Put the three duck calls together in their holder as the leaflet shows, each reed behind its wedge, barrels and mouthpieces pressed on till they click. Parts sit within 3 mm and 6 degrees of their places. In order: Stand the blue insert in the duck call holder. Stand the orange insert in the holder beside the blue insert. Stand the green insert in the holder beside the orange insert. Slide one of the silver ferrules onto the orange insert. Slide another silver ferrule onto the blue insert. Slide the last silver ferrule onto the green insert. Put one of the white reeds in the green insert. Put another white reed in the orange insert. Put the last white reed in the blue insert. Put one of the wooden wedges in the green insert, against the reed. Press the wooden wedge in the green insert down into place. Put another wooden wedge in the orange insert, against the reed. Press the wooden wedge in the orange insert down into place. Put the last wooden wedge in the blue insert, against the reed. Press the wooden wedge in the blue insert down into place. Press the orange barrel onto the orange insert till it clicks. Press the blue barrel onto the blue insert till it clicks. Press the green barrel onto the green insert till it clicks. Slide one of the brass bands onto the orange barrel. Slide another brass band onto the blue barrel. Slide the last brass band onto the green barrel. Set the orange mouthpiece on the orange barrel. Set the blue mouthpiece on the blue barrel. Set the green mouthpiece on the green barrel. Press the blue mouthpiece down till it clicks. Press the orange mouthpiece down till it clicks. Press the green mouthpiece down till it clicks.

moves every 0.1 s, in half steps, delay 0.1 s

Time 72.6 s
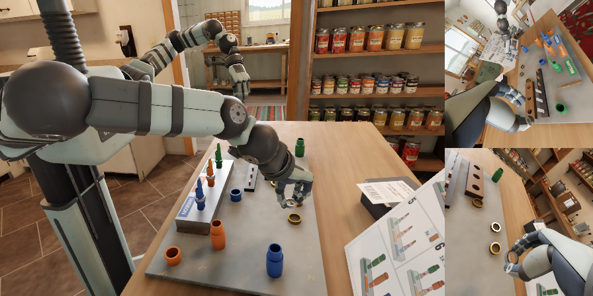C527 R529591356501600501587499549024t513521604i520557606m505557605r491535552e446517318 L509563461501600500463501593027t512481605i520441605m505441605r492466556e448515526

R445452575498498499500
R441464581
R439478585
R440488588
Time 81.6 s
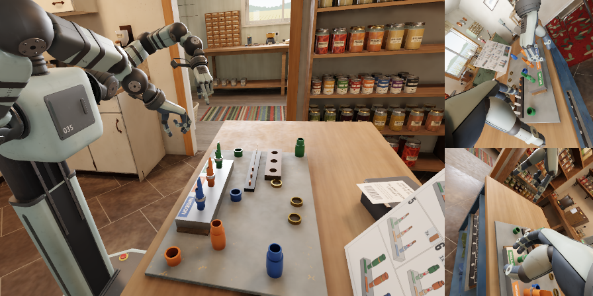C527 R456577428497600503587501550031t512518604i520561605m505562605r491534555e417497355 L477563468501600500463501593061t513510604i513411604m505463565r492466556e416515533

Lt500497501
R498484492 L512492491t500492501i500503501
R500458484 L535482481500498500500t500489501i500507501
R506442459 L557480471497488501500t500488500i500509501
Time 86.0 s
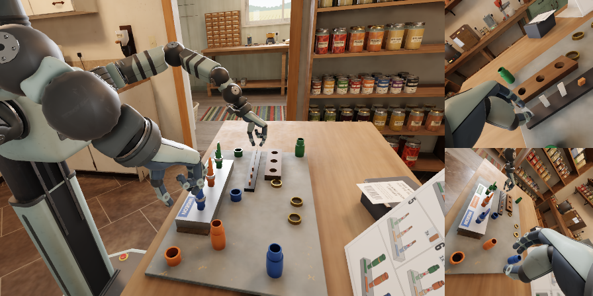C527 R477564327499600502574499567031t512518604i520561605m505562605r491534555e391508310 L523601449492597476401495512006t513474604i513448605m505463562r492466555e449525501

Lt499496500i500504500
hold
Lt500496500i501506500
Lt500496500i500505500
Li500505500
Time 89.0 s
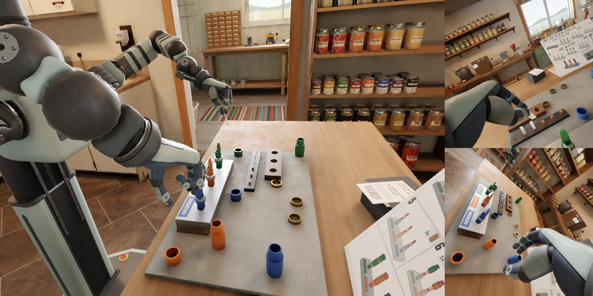C527 R477564327499600502574500567031t512518604i520561605m505562605r491534555e391508310 L493563430516585450404525513000t513467604i514457605m505463556r492465550e433515519

L461566479494500494500
L484562492
L494548499
L497526501
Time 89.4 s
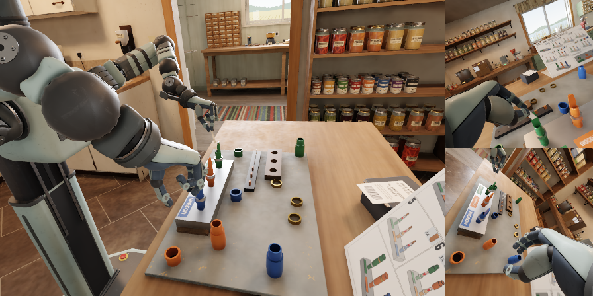C527 R477564327499600502574500567031t512518604i520561605m505562605r491534555e391508311 L484575425520582446405531511000t513467604i514457605m505463556r492465550e437520518

hold
hold
hold
L503500499497496505500
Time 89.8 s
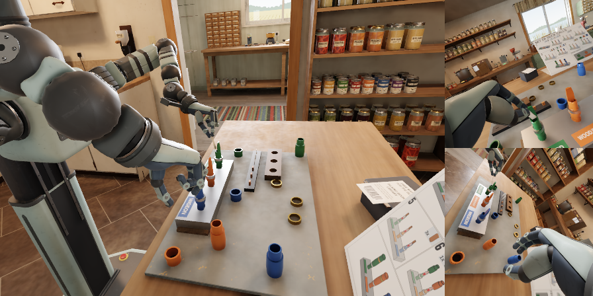C527 R477564327499600502574500567031t512518604i520561605m505562605r491534555e391508310 L484578425520582446405530512000t513467604i514457605m505463556r492465550e438522518

L507504500497492510500
L505504499498494508500
L501504498
L497504501500498500500t501495498i500504498
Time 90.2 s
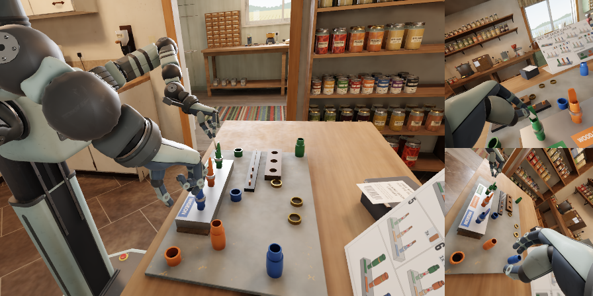C527 R477564327499600502574500567031t512518604i520561605m505562605r491534555e391508311 L485579424518582446404526508000t513467604i514457605m505463556r492465550e439521517

L498506503
L498504503503500499500
L501502503505498499500
L498500496515496498500
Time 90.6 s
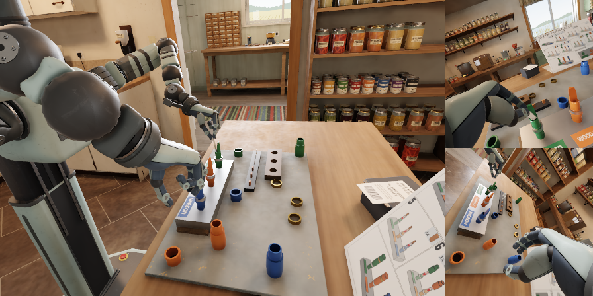C527 R477564327499600502574500567031t512518604i520561605m505562605r491534555e391508310 L486580424518582446404526507000t513467604i514457605m505463556r492465550e439522516

L494498487525492494500
L494498482529490492500
L494500482526492492500
L496500491516494496500
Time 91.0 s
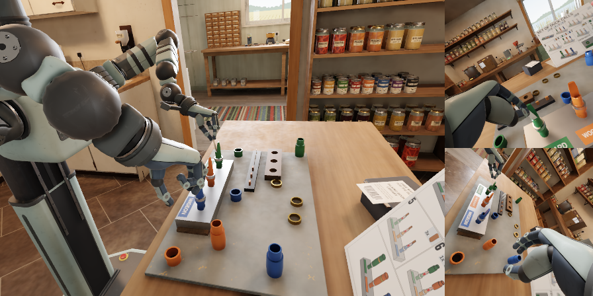C527 R477564327499600502574500567031t512518604i520561605m505562605r491534555e391508311 L485581423524588460404529507000t513466604i514457605m505463556r492465550e443513503

Le508496475
hold
hold
hold
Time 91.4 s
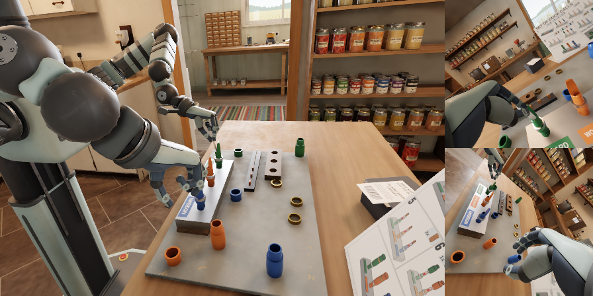C527 R477564327499600502574499567031t512518604i520561605m505562605r491534555e391508310 L485581422526591467405530506000t513466604i514457605m505463556r492465550e445510496

hold
L498504499499500497500
L498508499
L497510501499500495500
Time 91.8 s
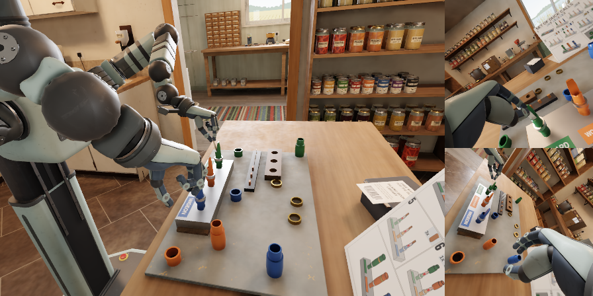C527 R477564327499600502574499567031t512518604i520561605m505562605r491534555e391508310 L485581422526591467405530506000t513466604i514457605m505463556r492465550e445510496

L496508502
L496506502
L497504501
hold
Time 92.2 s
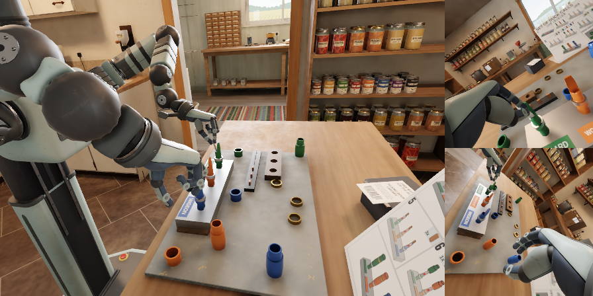C527 R477564327499600502574500567031t512518604i520561605m505562605r491534555e391508310 L485583422529590466406533506000t513466604i514457605m505463556r492465550e446511495

hold
hold
hold
Lt500498500i500502500
Lt500501500i500501500
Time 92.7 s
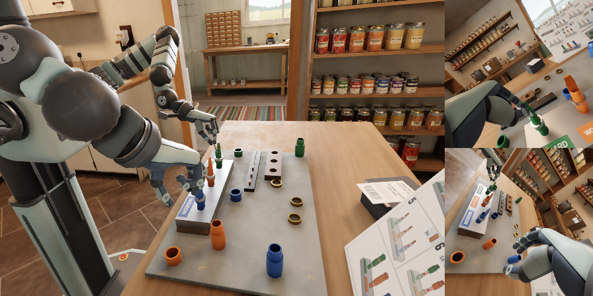C527 R477564327499600502574499567031t512518604i520561605m505562605r491534555e391508310 L485583422529590466406533506000t513466604i514457605m505463556r492465550e447511495

Li500500499
Li500499499
Lt500501500
Li499498500
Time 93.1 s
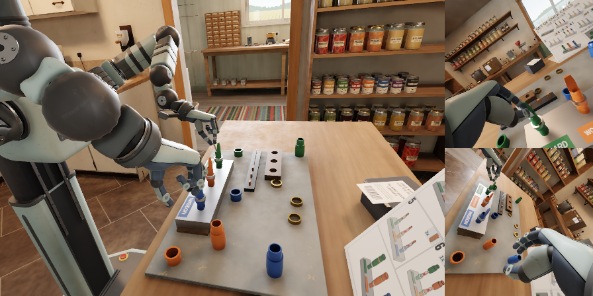C527 R477564327499600502574499567031t512518604i520561605m505562605r491534555e391508310 L485583422529590466406533506000t513468604i514456605m505463556r492465550e447511495

Lt500505500i499494500
Lt500509500i499490500m500500502r500501503
Lt500509501i499489501r500501504
Lr500501504
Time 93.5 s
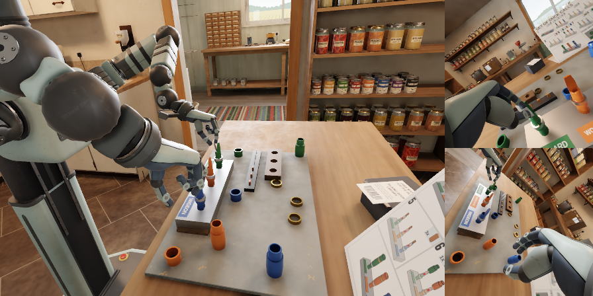C527 R477564327499600502574499567031t512518604i520561605m505562605r491534555e391508310 L485583422529590466406533506003t512472604i513450605m505463557r492465550e447511495

Lm500500502r500500503
hold
Lm500500502
Lm500500502
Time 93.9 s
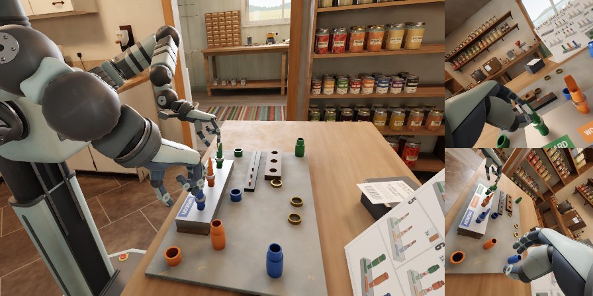C527 R477564327499600502574499567031t512518604i520561605m505562605r491534555e391508310 L485583422529590466406533506013t512478605i513443606m505463559r492466555e447511495

hold
Lm500500502
L496494502501504494500
L493486500502512485500
L492484502504516481500
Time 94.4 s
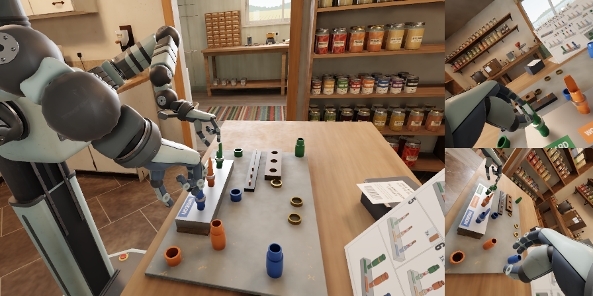C527 R477564327499600502574499567031t512518604i520561605m505562605r491534555e391508310 L485583422531589466407535508013t512479605i513443606m505464562r492466555e446512495

L493488503504516481500
L495492501503516483500
L496492500503514483500
L496494500503514483500
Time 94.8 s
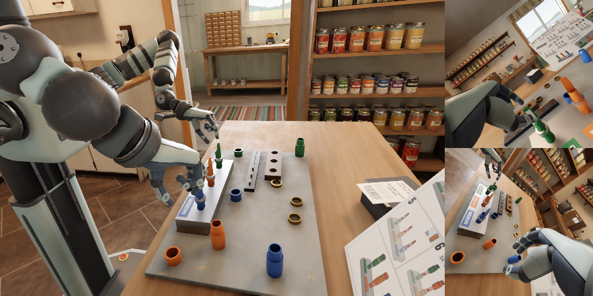C527 R477564327499600502574499567031t512518604i520561605m505562605r491534555e391508310 L485580422538586465414547520013t512479605i513443606m505464562r492466555e445515503

L494498499503514483500
L496500500503514483500
L497500501503516483500
L503502499502512485500
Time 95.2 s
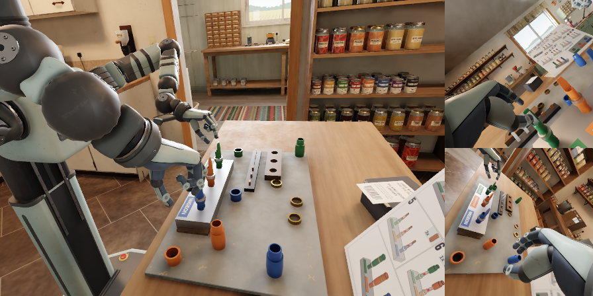C527 R477564327499600502574499567031t512518604i520561605m505562605r491534555e391508310 L484580421544582464421554528013t512479605i513443606m505464562r492466555e443523511

L514502497
L520506494
L520510494
L514514497
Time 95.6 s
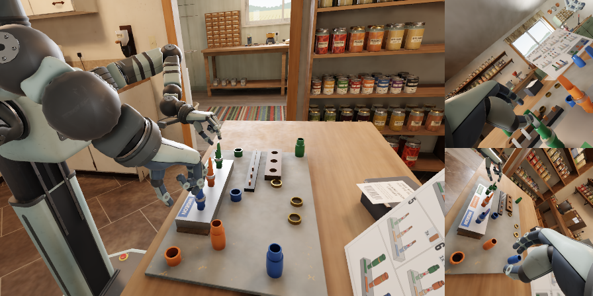C527 R477564327499600502574500567031t512518604i520561605m505562605r491534555e391508311 L488582421547580462426559532013t512479605i513443606m505464562r492466555e443528513

L508514498
L505512499
L503510499
L499506502
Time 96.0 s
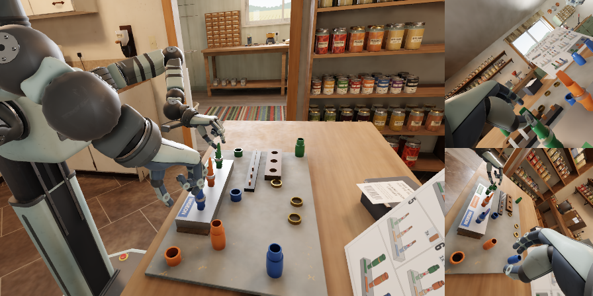C527 R477564327499600502574500567031t512518604i520561605m505562605r491534555e391508310 L490585420547580462426559533013t512479605i513443606m505464562r492466555e445530512

L492500502
L489498503
hold
hold
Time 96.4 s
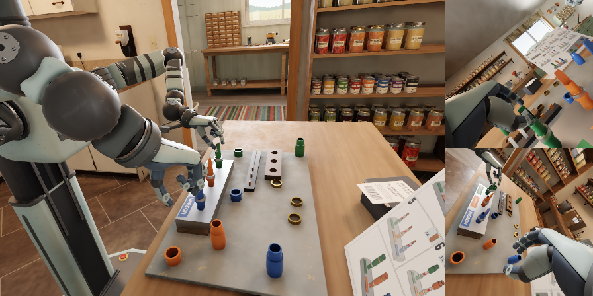C527 R477564327499600502574500567031t512518604i520561605m505562605r491534555e391508310 L489585420547580462426559532013t512479605i513443606m505464562r492466555e445530512

hold
L499470502501500503500t500495500i500505500
L505444503500498507500t502486496i502514496m500500499r500500499
L529438518501494517500t500498500i500502500m500500501r500500501e478416494
